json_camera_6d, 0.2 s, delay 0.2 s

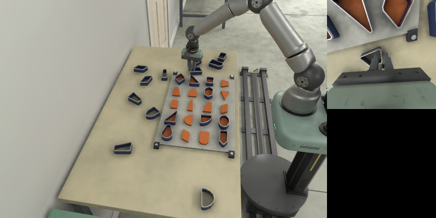R 162 -231 1517, 5 72 69, -94 -20 27, 15. Base. Camera 915, -5 -72 -69
{"arm": {"position": [0.162, -0.231, 1.517], "rotation": [-0.331, 0.666, -0.668, -0.942, -0.198, 0.271], "gripper": 0.015}, "base": [0.000, 0.000, 0.000]}

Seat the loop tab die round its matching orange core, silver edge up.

{"arm": {"position": [0.162, -0.231, 1.518], "rotation": [-0.332, 0.666, -0.668, -0.942, -0.198, 0.271], "gripper": 0.000}, "base": [0.000, 0.000, 0.000]}
